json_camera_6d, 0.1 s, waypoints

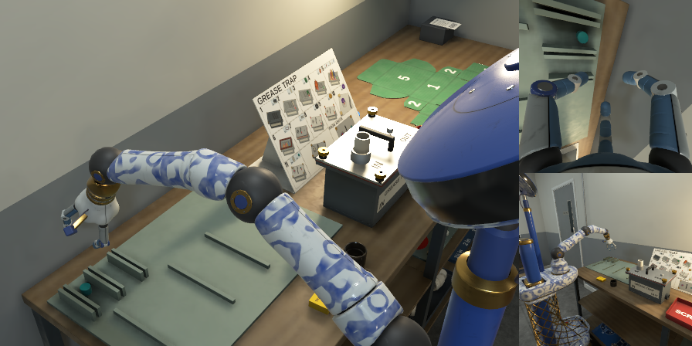R -382 128 1334, -35 56 75, -49 -79 37, 58, tips 0 -37 146, 32 18 147, -32 19 147. Base. Camera 1057, -1 -81 -59
{"arm": {"position": [-0.382, 0.128, 1.334], "rotation": [-0.799, 0.233, -0.554, -0.487, -0.792, 0.369], "gripper": 0.058, "thumb": [0.000, -0.037, 0.146], "index": [0.032, 0.018, 0.147], "middle": [-0.032, 0.019, 0.147]}, "base": [0.000, 0.000, 0.000]}

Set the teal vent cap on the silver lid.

{"arm": {"position": [-0.441, 0.199, 1.391], "rotation": [-0.767, 0.266, -0.584, -0.509, -0.807, 0.301], "gripper": 0.058, "thumb": [0.000, -0.037, 0.146], "index": [0.032, 0.018, 0.147], "middle": [-0.032, 0.019, 0.147]}, "base": [0.000, 0.000, 0.000]}
